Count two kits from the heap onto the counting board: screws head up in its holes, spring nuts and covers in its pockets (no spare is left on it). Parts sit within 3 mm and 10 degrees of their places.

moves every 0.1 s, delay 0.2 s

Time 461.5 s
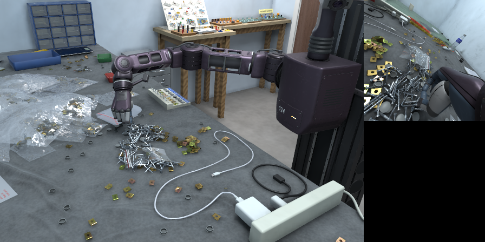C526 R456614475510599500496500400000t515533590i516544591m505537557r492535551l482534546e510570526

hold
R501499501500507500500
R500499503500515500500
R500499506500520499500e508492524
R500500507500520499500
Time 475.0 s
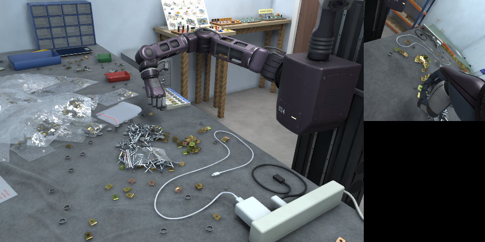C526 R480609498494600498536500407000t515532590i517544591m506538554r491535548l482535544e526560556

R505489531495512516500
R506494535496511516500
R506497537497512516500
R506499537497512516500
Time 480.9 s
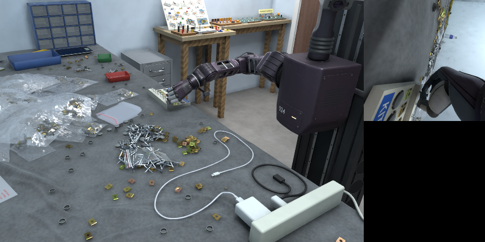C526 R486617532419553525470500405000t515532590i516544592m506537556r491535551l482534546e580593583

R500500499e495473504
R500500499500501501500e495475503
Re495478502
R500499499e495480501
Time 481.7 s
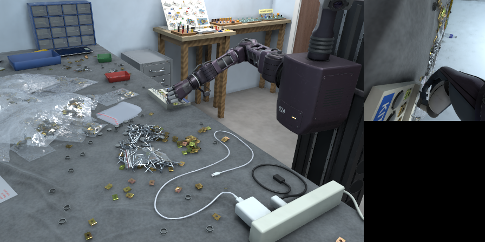C526 R486617532419553526470500405000t515532590i516544592m506537556r491535551l482534546e576576585

hold
hold
hold
hold
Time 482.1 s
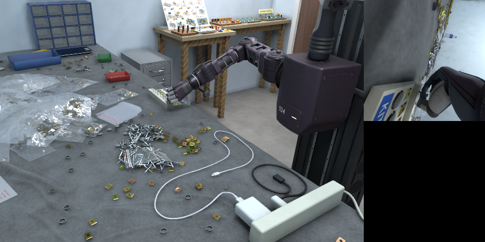C526 R486617532419553526470500405000t515532590i516544592m506537556r491535551l482534546e576576585

hold
hold
hold
hold
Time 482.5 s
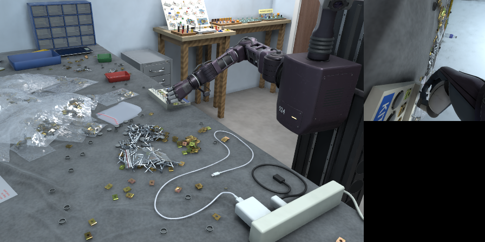C526 R486617532419553526470500405000t515532590i516544592m506537556r491535551l482534546e576576585

hold
hold
hold
Ri501497498
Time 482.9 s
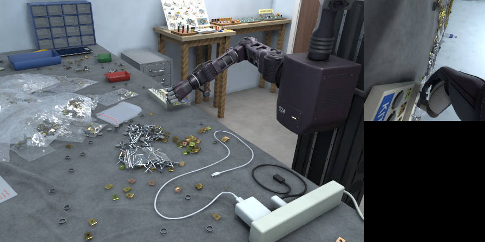C526 R486617532419553526470500405000t515532590i516544592m506537556r491535551l482534546e576576585

R500499499t500501500i500499499
Rt500499500i500501500
Rt500497500i500503500
Rt500495500i499505500
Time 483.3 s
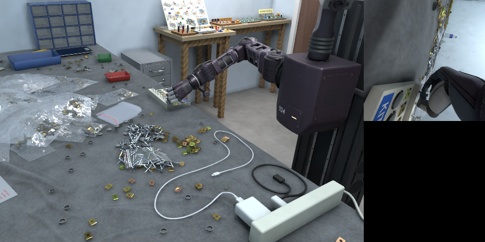C526 R486617532419553526470500405000t515531590i516544591m506537557r491535551l482534546e576576585

Rt500498500i499506500m500500502r500500501l500500501
Rt500499500m500499504r500499503l500499503
Rm500500502r500498503l500499503
Rm500500502r500499503
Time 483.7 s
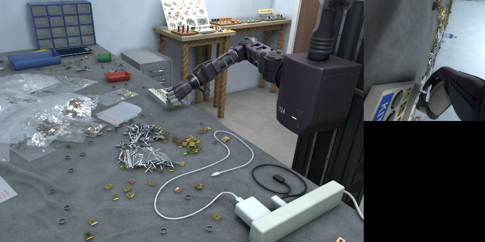C526 R486617532419553526470500405002t515528590i515550591m506537558r491535552l482533547e576576585

Rm499500502l500500501
R500499499r500500502l500500501
R500495499
R500489499m500500501
R499478500
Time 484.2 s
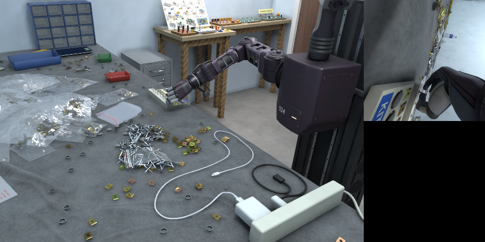C526 R486617532419553526470500405003t515528590i515551591m505537561r491534555l482533550e576576585

R499467502e495428492
R499459506499500498500e482362464
R499453507499498494500
R497448502497494487500
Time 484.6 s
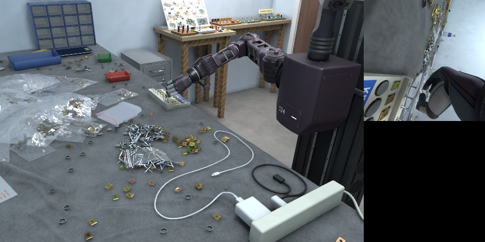C526 R486607538420552531463498407003t515528590i515551592m505536562r491534556l482533550e578566584

R496454494496489478500
R495469497496491472500
R494484512495497474500
R495493522493500480500
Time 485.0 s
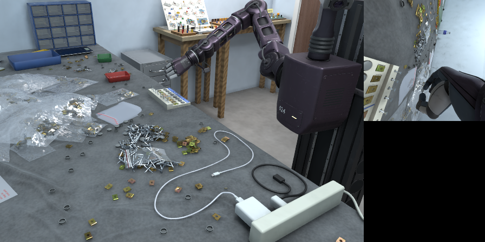C526 R485593539433571522470501405003t515528590i515551592m505536562r491534556l482533550e576530571

R496497522493500481500
R497498517494500481500
R497499515494500480500
R496499512494500480500
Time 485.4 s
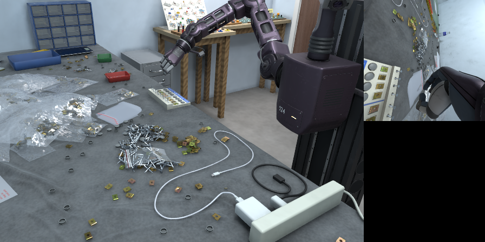C526 R484593547450585516470500405003t515528590i515551592m505536562r491534556l482533550e571527567

R497500511494501480500
R497500509495501481500
R498500508495500481500
R498500507494500481500
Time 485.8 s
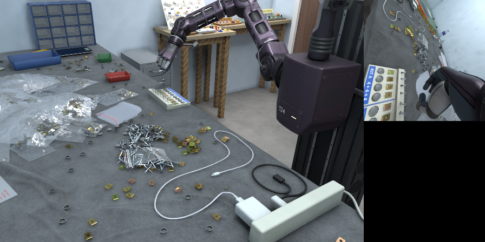C526 R484593552477597508469500405003t515528590i515551592m505536562r491534556l482533550e562527564

R498500506494500480500
R498500504495500485500
R499500501498500492500
hold
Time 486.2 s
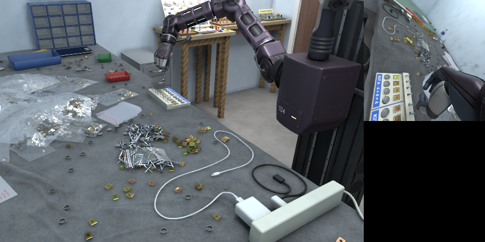C526 R484593554498600501469500405003t515528590i515551592m505536562r491534556l482533550e551531562

hold
hold
R501500500500500500500
hold
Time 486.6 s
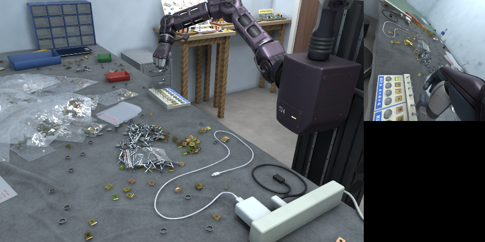C526 R484593554500600500469500405003t515528590i515551592m505536562r491534556l482533550e550531561

hold
R500499499
hold
hold
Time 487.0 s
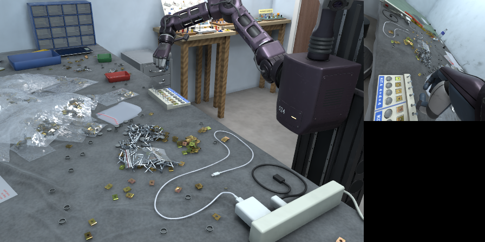C526 R484593554500600500469500405003t515528590i515551592m505536562r491534556l482533550e550531561

hold
hold
hold
hold
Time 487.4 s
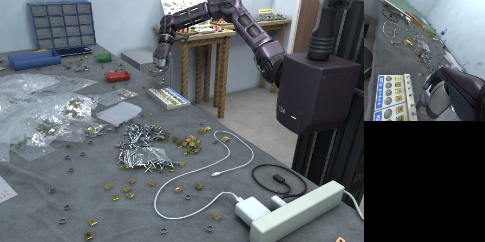C526 R484593554500600500469500405003t515528590i515551592m505536562r491534556l482533550e550531561

done
